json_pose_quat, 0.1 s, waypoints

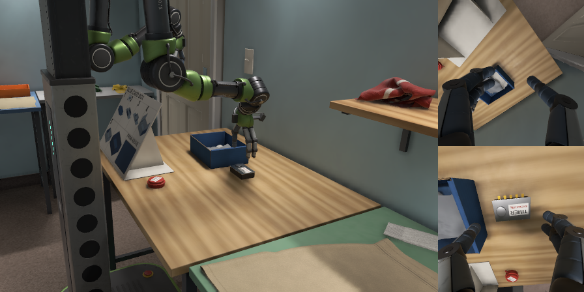R 443 -130 102, 0 0 -100, -6 -100 0, 105, tips 0 -62 146, 12 61 147, -12 60 147. L 376 308 338, 0 0 -100, 76 66 0, 54, tips 0 36 146, 12 -35 147, -12 -35 146. Base. Camera -278 -1198 537, 48 82 -32, 87 -50 3
{"right": {"position": [0.443, -0.130, 0.102], "rotation": [0.002, 1.000, -0.031, -0.001], "gripper": 0.105, "thumb": [0.000, -0.062, 0.146], "index": [0.012, 0.061, 0.147], "middle": [-0.012, 0.060, 0.147]}, "left": {"position": [0.376, 0.308, 0.338], "rotation": [0.001, -0.415, -0.910, -0.002], "gripper": 0.054, "thumb": [0.000, 0.036, 0.146], "index": [0.012, -0.035, 0.147], "middle": [-0.012, -0.035, 0.146]}, "base": [0.000, 0.000, 0.000]}

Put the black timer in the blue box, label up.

{"right": {"position": [0.443, -0.130, 0.092], "rotation": [-0.004, 0.999, -0.036, -0.001], "gripper": 0.106, "index": [0.012, 0.060, 0.147]}, "left": {"position": [0.376, 0.309, 0.338], "rotation": [0.000, -0.415, -0.910, 0.002], "gripper": 0.055, "thumb": [0.000, 0.037, 0.146]}, "base": [0.001, 0.001, 0.000]}
